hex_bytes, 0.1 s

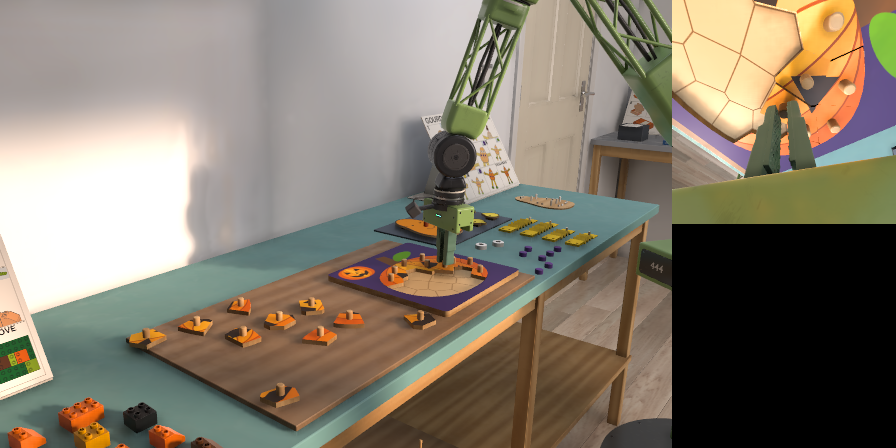R 234 467 1309, -1 100 0, -50 0 87, 10. Base. Camera 497, 0 28 96, 100 0 0

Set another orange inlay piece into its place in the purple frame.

80081280C800800800EBA800800800
